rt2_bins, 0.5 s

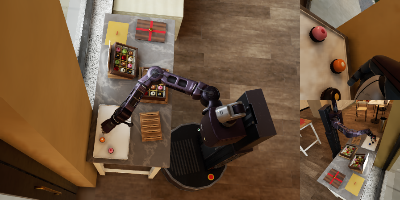R 624 -159 873, 18 -23 -96, 83 56 3, 21, tips 12 16 104, 12 63 105, 5 36 62, -8 34 56, -18 33 49. Base. Camera 610 319 2683, -14 -32 -94, -98 20 8

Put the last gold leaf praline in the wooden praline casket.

0 127 128 128 128 128 128 188 128 128 128 128 128 128 128 128 128 128 128 128 128 128 128 128 128 128
